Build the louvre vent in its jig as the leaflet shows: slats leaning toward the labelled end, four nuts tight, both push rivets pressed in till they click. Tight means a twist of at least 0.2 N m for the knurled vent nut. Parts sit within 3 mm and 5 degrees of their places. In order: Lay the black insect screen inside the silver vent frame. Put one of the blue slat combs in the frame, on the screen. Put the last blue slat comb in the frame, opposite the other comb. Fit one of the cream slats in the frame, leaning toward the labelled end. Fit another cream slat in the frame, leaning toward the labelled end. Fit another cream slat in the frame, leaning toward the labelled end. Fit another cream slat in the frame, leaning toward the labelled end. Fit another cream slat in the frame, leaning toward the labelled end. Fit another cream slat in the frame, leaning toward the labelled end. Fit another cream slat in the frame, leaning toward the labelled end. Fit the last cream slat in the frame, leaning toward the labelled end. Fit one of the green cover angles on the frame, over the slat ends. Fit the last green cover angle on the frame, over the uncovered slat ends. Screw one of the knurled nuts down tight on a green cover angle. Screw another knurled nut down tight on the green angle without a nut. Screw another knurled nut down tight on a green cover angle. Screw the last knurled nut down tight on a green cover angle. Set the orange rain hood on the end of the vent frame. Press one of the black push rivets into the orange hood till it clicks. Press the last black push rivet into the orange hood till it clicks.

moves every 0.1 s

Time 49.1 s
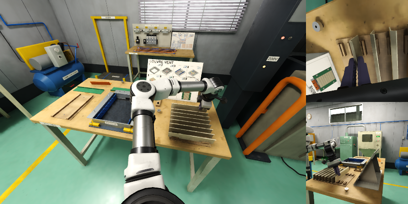C539 R578623387506594535482535408005e491560334 E500539

R494458500
R485451502502500500500
R464462507504500500500
R445480511506500500500
R433494514507500499500
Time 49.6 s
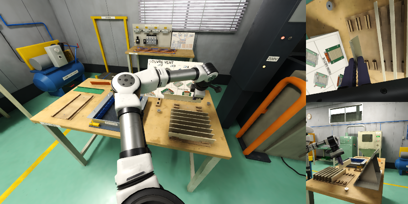C539 R561606390507591541482541411005e479550329 E500539

R431499514507500499500
R431500514507500500500
R432501514507500500500
R432501514507500499500
R431500514507499499500
